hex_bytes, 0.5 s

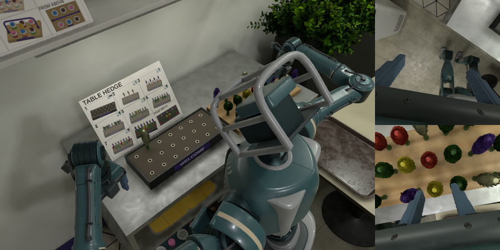R 343 861 1135, -20 95 26, 78 -1 63, 48. L -256 713 423, -1 100 0, 53 0 85, 110. Base. Camera 1897, -5 71 70, 100 6 0

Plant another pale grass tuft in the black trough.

6D2CC58057F881781390A800800800800800800000800800800
